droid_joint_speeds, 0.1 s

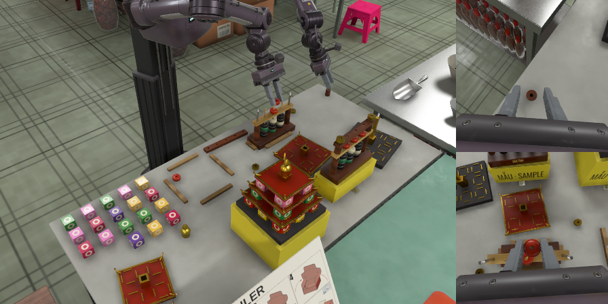R joints 111 12 -119 109 -73 -16 25, 498 -69 1004, 48 -17 -86, -33 -94 0, 27. L joints 91 56 -123 95 -37 -24 -46, 576 323 882, 49 8 -87, 17 -99 0, 38. Torso joints 793. Base. Camera 933 -1152 1812, -37 64 -67, 86 50 0

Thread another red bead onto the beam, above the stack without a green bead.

[-0.13, -0.59, 0.11, -0.50, -0.13, 0.15, 0.25, 1.00, 0.01, 0.00, 0.01, 0.01, -0.02, 0.00, 0.01, 0.65, -0.006, 0.000, 0.000, 0.00]
